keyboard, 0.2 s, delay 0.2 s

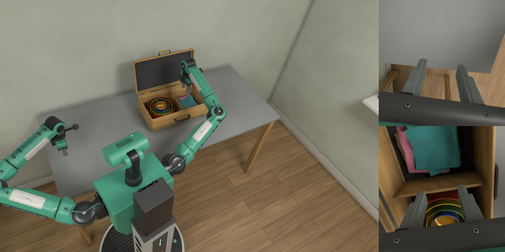R 110 1282 1470, -1 100 1, 48 1 -88, 46. L -539 1305 916, 1 100 0, 42 0 -91, 44. Base. Camera 2293, 8 75 66, 99 -11 0

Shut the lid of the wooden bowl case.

R> r24 L> r24
